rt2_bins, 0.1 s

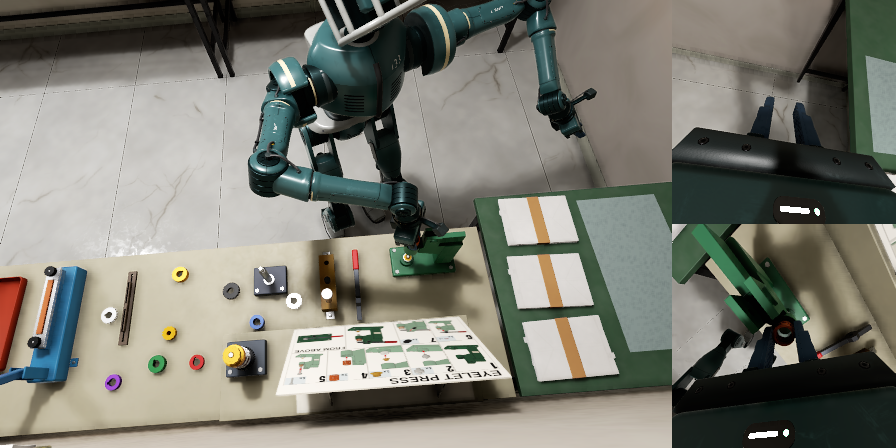R 524 -81 196, 18 18 -97, 71 -71 0, 27. L 392 624 83, 29 67 -68, 92 -39 0, 28. Base. Camera 786 -382 1159, -38 13 -92, 42 91 -5

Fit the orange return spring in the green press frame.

0 128 128 127 128 128 128 204 128 128 128 128 128 128 191 128 128 128
